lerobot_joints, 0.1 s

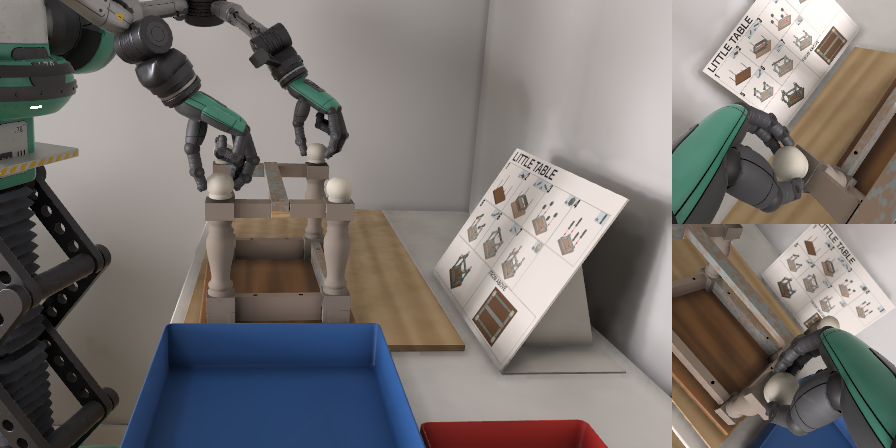R joints 137 40 -146 116 96 -22 26, 469 -105 253, -1 2 -100, 75 66 1, 32, tips 14 22 124, 23 67 124, 6 71 126, -10 41 57, -22 41 52. L joints 119 60 -124 112 65 -52 60, 526 226 252, 0 0 -100, -100 5 0, 33, tips 16 -21 124, 24 -69 125, 6 -69 125, -10 -41 57, -22 -41 52. Torso joints 324. Base. Camera 855 -970 459, -22 94 -27, 97 24 4
{"right_j1.pos": 137.5, "right_j2.pos": 40.1, "right_j3.pos": -145.7, "right_j4.pos": 116.2, "right_j5.pos": 96.5, "right_j6.pos": -21.6, "right_j7.pos": 25.7, "right_grip.pos": 33, "right_thumb_x.pos": 13.6, "right_thumb_y.pos": 22.2, "right_thumb_z.pos": 124.4, "right_index_x.pos": 23.3, "right_index_y.pos": 67.3, "right_index_z.pos": 124.5, "right_middle_x.pos": 6.4, "right_middle_y.pos": 70.5, "right_middle_z.pos": 125.6, "right_ring_x.pos": -10.1, "right_ring_y.pos": 41.5, "right_ring_z.pos": 56.8, "right_little_x.pos": -21.6, "right_little_y.pos": 41.1, "right_little_z.pos": 51.7, "left_j1.pos": 118.8, "left_j2.pos": 59.7, "left_j3.pos": -123.6, "left_j4.pos": 111.8, "left_j5.pos": 65.4, "left_j6.pos": -52.0, "left_j7.pos": 59.7, "left_grip.pos": 34, "left_thumb_x.pos": 15.8, "left_thumb_y.pos": -21.3, "left_thumb_z.pos": 124.2, "left_index_x.pos": 23.8, "left_index_y.pos": -69.5, "left_index_z.pos": 124.9, "left_middle_x.pos": 5.6, "left_middle_y.pos": -69.0, "left_middle_z.pos": 124.6, "left_ring_x.pos": -9.5, "left_ring_y.pos": -41.4, "left_ring_z.pos": 56.6, "left_little_x.pos": -21.7, "left_little_y.pos": -41.0, "left_little_z.pos": 51.7, "t1.pos": 324.1, "forward.pos": 0.0, "left.pos": 0.0, "turn_left.pos": 0.0}

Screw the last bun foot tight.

{"right_j1.pos": 137.9, "right_j2.pos": 38.9, "right_j3.pos": -143.8, "right_j4.pos": 119.6, "right_j5.pos": 75.8, "right_j6.pos": -28.9, "right_j7.pos": 58.6, "right_grip.pos": 15, "right_thumb_x.pos": 16.8, "right_thumb_y.pos": 37.2, "right_thumb_z.pos": 121.3, "right_index_x.pos": 23.3, "right_index_y.pos": 64.2, "right_index_z.pos": 124.5, "right_middle_x.pos": 6.2, "right_middle_y.pos": 62.0, "right_middle_z.pos": 122.5, "right_ring_x.pos": -10.5, "right_ring_y.pos": 41.8, "right_ring_z.pos": 56.6, "right_little_x.pos": -21.6, "right_little_y.pos": 42.1, "right_little_z.pos": 50.7, "left_j1.pos": 118.7, "left_j2.pos": 61.7, "left_j3.pos": -123.4, "left_j4.pos": 108.7, "left_j5.pos": 76.0, "left_j6.pos": -44.4, "left_j7.pos": 37.8, "left_grip.pos": 19, "left_thumb_x.pos": 15.7, "left_thumb_y.pos": -34.6, "left_thumb_z.pos": 121.3, "left_index_x.pos": 22.8, "left_index_y.pos": -66.5, "left_index_z.pos": 123.9, "left_middle_x.pos": 5.7, "left_middle_y.pos": -64.5, "left_middle_z.pos": 123.0, "left_ring_x.pos": -10.5, "left_ring_y.pos": -42.3, "left_ring_z.pos": 55.8, "left_little_x.pos": -21.6, "left_little_y.pos": -41.9, "left_little_z.pos": 50.8, "t1.pos": 323.7, "forward.pos": 0.1, "left.pos": 0.0, "turn_left.pos": 0.0}
